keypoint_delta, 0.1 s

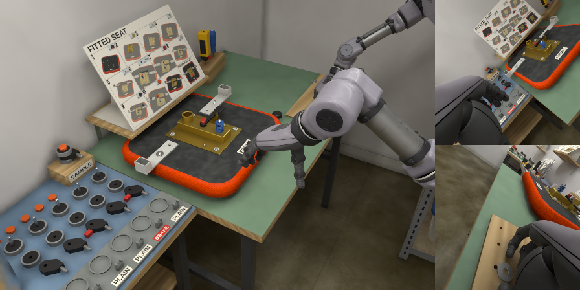R 404 895 1343, -2 100 -3, -74 -3 -67, 22, tips 15 21 108, 23 72 110, 5 43 74, -11 40 66, -27 38 59. L 107 568 633, -6 100 -6, 72 0 -69, 96, tips 15 12 123, 26 -105 124, 5 -106 125, -16 -106 122, -40 -102 103. Base. Camera 893, -2 62 79, 100 3 0

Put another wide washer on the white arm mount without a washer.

R500501500496500497503500503t500502501i500498500m500500500r500500500l500500500 L500500500t500500500i500500500m500500500l500500500 B500500500
